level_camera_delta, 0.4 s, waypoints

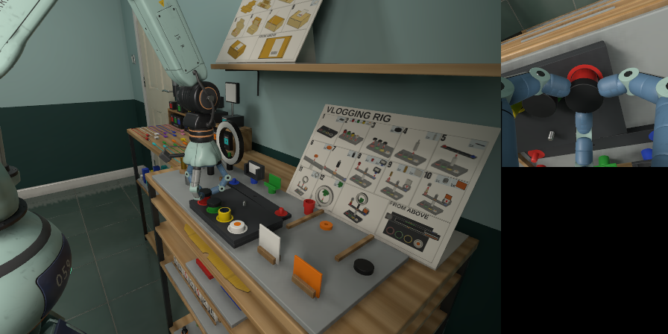R -119 320 636, 0 100 -2, 21 2 98, 30, tips 0 -23 132, 20 11 131, -21 11 131. Base. Camera 1195, 0 35 94, 100 -1 0

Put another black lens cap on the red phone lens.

R500509500500500500485t500514491i482488487m519487486 B500500500
